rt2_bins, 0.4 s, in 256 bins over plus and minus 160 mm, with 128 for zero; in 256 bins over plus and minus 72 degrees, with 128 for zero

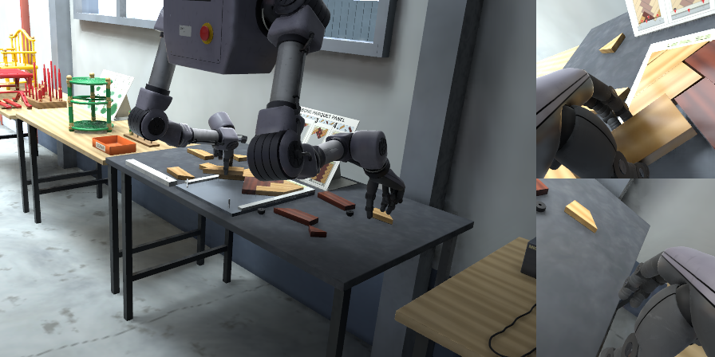R 292 -331 145, 0 0 -100, 100 0 0, 56, tips 15 11 124, 24 82 125, 5 82 125, -11 40 66, -27 38 59. L 334 364 72, 5 5 -100, -71 -70 -7, 44, tips 16 -17 125, 23 -77 125, 5 -76 125, -12 -43 56, -28 -40 50. Base. Camera -800 -1013 613, 67 68 -30, 73 -68 7

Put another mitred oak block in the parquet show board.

0 128 128 128 128 128 128 106 128 128 128 128 128 128 128 128 128 128 128 128 128 128 128 129 126 101 128 128 127 177 126 138 130 129 123 129 128 123 129 128 128 128 128 128 128 128 128 128
